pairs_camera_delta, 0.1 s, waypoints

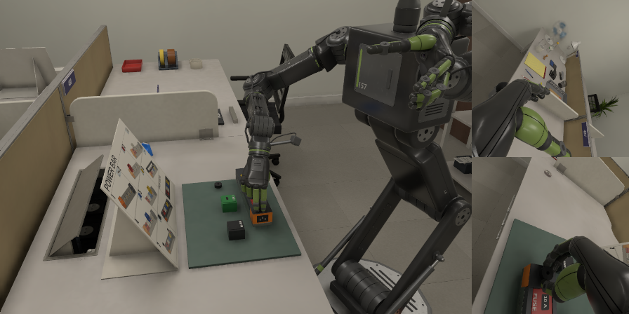R 72 136 1177, 1 89 46, -18 46 -87, 18, tips 14 30 124, 24 64 125, 6 63 124, -10 41 57, -21 40 52. L 257 -143 657, -92 30 -26, -40 -69 61, 96, tips 15 12 123, 21 -106 124, 4 -106 125, -13 -107 122, -28 -104 102. Base. Camera 734, -1 -89 -46

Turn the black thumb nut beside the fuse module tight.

R: position x=+1 y=+1 z=-1 rotation rx=-0.1 ry=+11.5 rz=+6.1 grip=-14 thumb thumb_x=+3 thumb_y=+13 thumb_z=-4 index index_x=-1 index_y=-7 index_z=-2 middle middle_x=+0 middle_y=-5 middle_z=-2 ring ring_x=+0 ring_y=+0 ring_z=+0 little little_x=+0 little_y=+1 little_z=-1 | L: position x=+0 y=+1 z=-1 rotation rx=-0.1 ry=+0.0 rz=+0.0 | base forward=+0 left=+1 turn_left=+0.0
